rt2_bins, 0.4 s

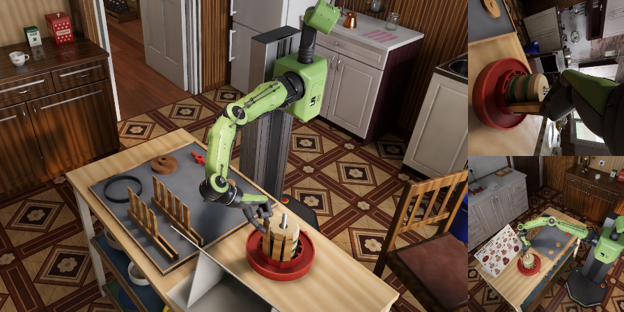R 419 -619 153, 67 2 -74, 4 100 6, 0, tips 15 34 124, 16 54 126, 7 45 62, -10 43 56. Base. Camera 974 -1348 1093, -56 58 -59, 70 71 3

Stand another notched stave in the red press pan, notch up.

0 133 127 126 127 112 127 255 128 128 128 128 128 128 128 128 128 128 128 128 128 128 128
